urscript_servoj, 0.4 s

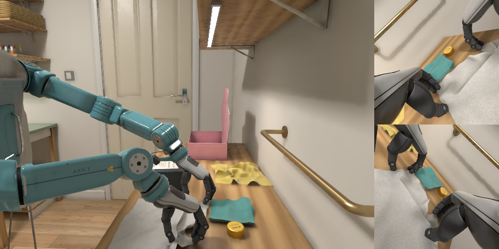R joints 64 9 -59 57 29 -55 33, 668 -71 16, 2 0 -100, 98 20 2, 39, tips 15 20 125, 21 73 125, 4 74 126. L joints 74 11 -75 45 47 -44 30, 698 107 16, 2 0 -100, -98 21 -2, 39, tips 15 -20 125, 21 -73 125, 4 -73 125. Torso joints 260. Base. Camera 704 -545 378, -6 98 -19, 100 6 0
servoj([1.1203, 0.1565, -1.0267, 0.9874, 0.4995, -0.9627, 0.5755]) # right
rq_move(152) # right
set_thumb([0.015, 0.020, 0.125]) # right
set_index([0.021, 0.073, 0.125]) # right
set_middle([0.004, 0.074, 0.126]) # right
servoj([1.2904, 0.1897, -1.3137, 0.7852, 0.8157, -0.7722, 0.5275]) # left
rq_move(152) # left
set_thumb([0.015, -0.020, 0.125]) # left
set_index([0.021, -0.073, 0.125]) # left
set_middle([0.004, -0.073, 0.125]) # left
set_torso([0.260])
set_base([0.000, 0.000, 0.0000])

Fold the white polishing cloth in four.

servoj([1.1257, 0.1597, -1.0234, 1.0016, 0.5012, -0.9775, 0.5767]) # right
rq_move(139) # right
set_thumb([0.015, 0.017, 0.125]) # right
set_index([0.021, 0.076, 0.125]) # right
set_middle([0.004, 0.077, 0.126]) # right
servoj([1.2981, 0.1953, -1.3102, 0.8019, 0.8150, -0.7881, 0.5324]) # left
rq_move(140) # left
set_thumb([0.015, -0.018, 0.125]) # left
set_index([0.021, -0.076, 0.125]) # left
set_middle([0.004, -0.076, 0.125]) # left
